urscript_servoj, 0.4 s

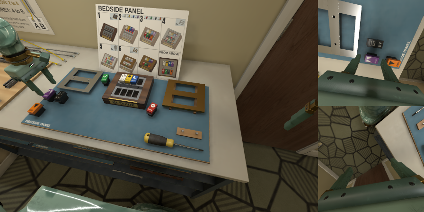R joints 129 75 -113 128 -115 109 -141, 377 -329 164, 0 1 -100, 40 92 1, 110. L joints 110 77 -110 82 124 -98 122, 458 544 81, 0 -1 -100, -100 4 0, 59. Torso joints 295. Base. Head 12 52. Camera 157 16 473, 60 13 -79, 21 -98 0
servoj([2.2535, 1.3152, -1.9767, 2.2292, -2.0137, 1.9046, -2.4602]) # right
rq_move(0) # right
servoj([1.9151, 1.3459, -1.9128, 1.4374, 2.1668, -1.7067, 2.1244]) # left
rq_move(118) # left
set_torso([0.295])
set_base([0.000, 0.000, 0.0000])
set_head([0.2078, 0.9076])

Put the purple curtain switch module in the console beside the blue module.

servoj([1.9077, 1.3619, -1.9066, 1.4147, 2.1639, -1.7099, 2.0834]) # left
set_base([0.000, 0.000, 0.0002])
